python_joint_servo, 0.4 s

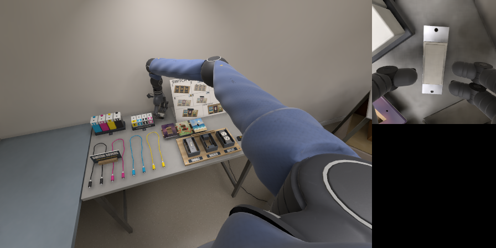R joints 83 29 -99 49 -77 3 163, 984 -365 897, -1 1 -100, 63 -78 -1, 43, tips 0 -34 158, 15 32 160, -15 32 160. Torso joints 817. Base. Head -32 43. Camera 130 -50 1637, 62 -38 -69, -53 -85 0
arm.servo_j([1.454, 0.499, -1.727, 0.862, -1.342, 0.060, 2.839])
arm.gripper.move(0.043)
arm.move_thumb(0.000, -0.034, 0.158)
arm.move_index(0.015, 0.032, 0.160)
arm.move_middle(-0.015, 0.032, 0.160)
torso.move(0.817)
base.move(0.000, 0.000, 0.000)
head.move(-0.557, 0.750)

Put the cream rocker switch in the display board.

arm.servo_j([1.441, 0.498, -1.726, 0.858, -1.330, 0.054, 2.837])
arm.move_middle(-0.015, 0.032, 0.159)
